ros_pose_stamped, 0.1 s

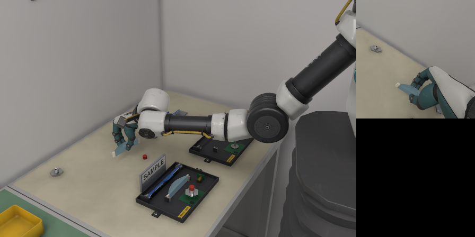R 633 -285 851, 13 -6 -99, 88 -46 14, 15, tips 15 30 124, 23 60 125, 6 60 125, -10 43 56, -22 41 51. Base. Camera 217 608 1477, 23 -85 -48, -97 -25 -1
pose: {position: {x: 0.6328, y: -0.2854, z: 0.8508}, orientation: {x: 0.854, y: 0.515, z: 0.040, w: 0.060}}
gripper: {position: 0.0146}
thumb: {thumb_x: 0.0149, thumb_y: 0.0303, thumb_z: 0.1244}
index: {index_x: 0.0234, index_y: 0.0598, index_z: 0.1254}
middle: {middle_x: 0.0063, middle_y: 0.0599, middle_z: 0.1253}
ring: {ring_x: -0.0101, ring_y: 0.0426, ring_z: 0.0559}
little: {little_x: -0.0217, little_y: 0.0412, little_z: 0.0511}
base: {forward: 0.0000, left: 0.0000, turn_left: 0.000}

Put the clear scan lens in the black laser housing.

pose: {position: {x: 0.6191, y: -0.2922, z: 0.8616}, orientation: {x: 0.851, y: 0.518, z: 0.051, w: 0.068}}
gripper: {position: 0.0001}
thumb: {thumb_x: 0.0153, thumb_y: 0.0391, thumb_z: 0.1223}
index: {index_x: 0.0228, index_y: 0.0556, index_z: 0.1242}
middle: {middle_x: 0.0060, middle_y: 0.0559, middle_z: 0.1238}
ring: {ring_x: -0.0102, ring_y: 0.0429, ring_z: 0.0555}
little: {little_x: -0.0213, little_y: 0.0412, little_z: 0.0512}
base: {forward: -0.0001, left: 0.0000, turn_left: 0.000}
